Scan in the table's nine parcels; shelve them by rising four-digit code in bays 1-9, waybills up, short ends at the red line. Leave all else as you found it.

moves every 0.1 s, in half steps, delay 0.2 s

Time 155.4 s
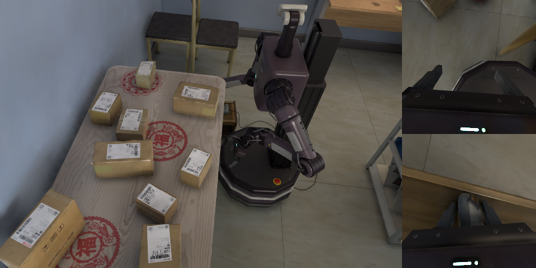C549 R534913683494598519594500534045e599805634 L564856519463593503508500600110e638777455

hold
hold
hold
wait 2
R502470500
R508444500498498504500
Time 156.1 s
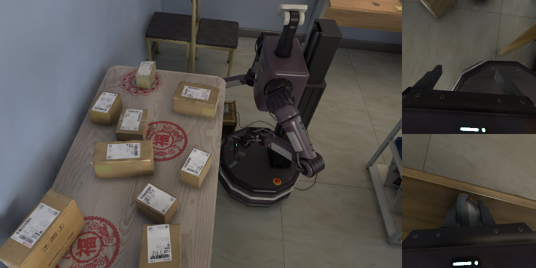C549 R534913683494598519594499534037e599805634 L564856519463593503508500600110e638777455

R532446508489498511500
R557460517479496517500
R571468516475494521500 L502498502502502500500
R570470508473494523500e523500483 L504498504504502500500
R559468489473494525500 L505498510508506500500
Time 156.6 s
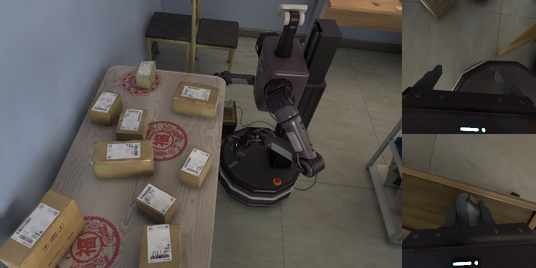C549 R543902686484598508593512535037e610806629 L564856519463593503508499600110e638777455

R546464470473494525500 L505496516514510501474
R531460448473494523500 L507494522520514501500
R522454431471494522500 L512494529524516501500
R516452419471494524500 L514492533526520501500
R511450412473494525500e533496490 L514492535528522502500
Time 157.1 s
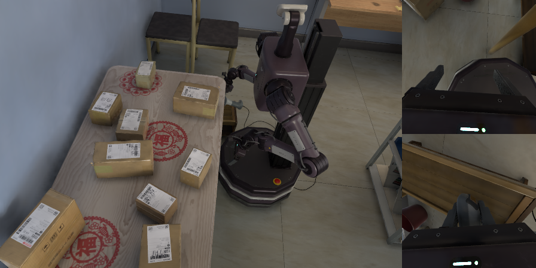C549 R556892678462591483585541533037e614807624 L565855524463591518517487598096e639772451

R507448412473494525500e584482511 L516492537530522502500
R511448408471494524500e605470522 L516490535530522500500
R513446403469492524500e595466515 L516488535530522500500
R511446404471492524500e578468506 L516490535530520502500
R511446406471494524500e564470500 L514490535530520502500
